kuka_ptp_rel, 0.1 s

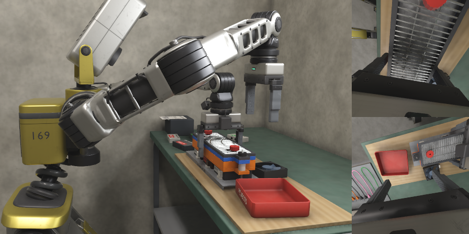R joints 126 43 -101 79 -66 108 -144, 468 -257 1076, 0 0 -100, -2 100 0, 110. L joints 107 0 -96 75 108 -89 -15, 433 -68 930, 0 0 -100, 100 2 0, 108. Torso joints 302. Base. Camera 89 -1013 1195, 21 96 -16, 98 -21 1

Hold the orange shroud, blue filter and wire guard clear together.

L: GRIP(84.6)
